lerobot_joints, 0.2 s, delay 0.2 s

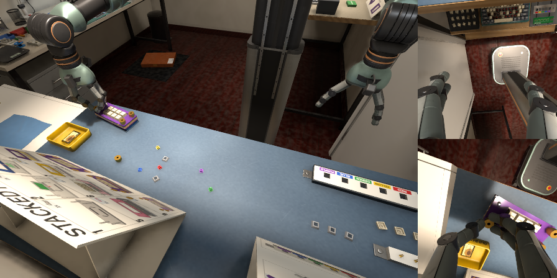R joints -2 39 84 40 -84 -115, 400 -479 49, 0 0 -100, -37 93 0, 6, tips 0 -12 145, 12 10 146, -12 11 146. L joints -46 12 132 9 -85 90, 172 262 63, -1 -1 -100, -13 -99 1, 126, tips 0 75 145, 12 -74 147, -12 -74 147. Torso joints 902. Base. Camera 749 74 471, -61 -27 -75, -37 93 -3
{"right_j1.pos": -2.1, "right_j2.pos": 39.2, "right_j3.pos": 84.4, "right_j4.pos": 39.6, "right_j5.pos": -83.5, "right_j6.pos": -115.5, "right_grip.pos": 5, "right_thumb_x.pos": 0.0, "right_thumb_y.pos": -12.1, "right_thumb_z.pos": 144.9, "right_index_x.pos": 11.5, "right_index_y.pos": 10.1, "right_index_z.pos": 145.9, "right_middle_x.pos": -11.5, "right_middle_y.pos": 11.5, "right_middle_z.pos": 145.8, "left_j1.pos": -46.2, "left_j2.pos": 11.8, "left_j3.pos": 131.9, "left_j4.pos": 8.6, "left_j5.pos": -85.5, "left_j6.pos": 90.3, "left_grip.pos": 100, "left_thumb_x.pos": 0.0, "left_thumb_y.pos": 75.1, "left_thumb_z.pos": 145.4, "left_index_x.pos": 11.5, "left_index_y.pos": -74.1, "left_index_z.pos": 146.5, "left_middle_x.pos": -11.5, "left_middle_y.pos": -74.1, "left_middle_z.pos": 146.5, "t1.pos": 902.3, "forward.pos": 0.0, "left.pos": 0.0, "turn_left.pos": 0.0}

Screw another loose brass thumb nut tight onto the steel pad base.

{"right_j1.pos": -2.2, "right_j2.pos": 39.0, "right_j3.pos": 84.4, "right_j4.pos": 39.4, "right_j5.pos": -83.3, "right_j6.pos": -64.9, "right_grip.pos": 0, "right_thumb_x.pos": 0.0, "right_thumb_y.pos": 0.8, "right_thumb_z.pos": 139.4, "right_index_x.pos": 11.5, "right_index_y.pos": 1.2, "right_index_z.pos": 141.5, "right_middle_x.pos": -11.5, "right_middle_y.pos": 1.6, "right_middle_z.pos": 141.7, "left_j1.pos": -46.1, "left_j2.pos": 11.8, "left_j3.pos": 131.9, "left_j4.pos": 8.6, "left_j5.pos": -85.6, "left_j6.pos": 90.3, "left_grip.pos": 100, "left_thumb_x.pos": 0.0, "left_thumb_y.pos": 75.2, "left_thumb_z.pos": 145.4, "left_index_x.pos": 11.5, "left_index_y.pos": -74.1, "left_index_z.pos": 146.5, "left_middle_x.pos": -11.5, "left_middle_y.pos": -74.1, "left_middle_z.pos": 146.5, "t1.pos": 902.2, "forward.pos": 0.0, "left.pos": 0.2, "turn_left.pos": 0.0}
